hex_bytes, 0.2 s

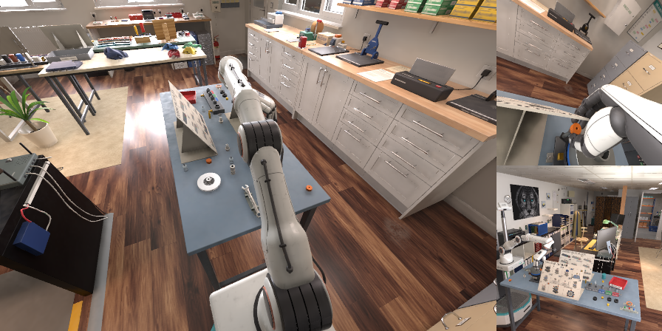R 66 520 797, 1 100 0, 100 -1 -4, 20, tips 21 44 176, 34 85 178, 9 85 179, -14 57 94, -30 55 84. Base. Head -22 45. Camera 689, 0 71 71, 100 0 0

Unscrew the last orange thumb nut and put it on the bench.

800800800800800800FB28198867CC7F87C67DD7F57C67D68008007D280A80B7CD800800800800800
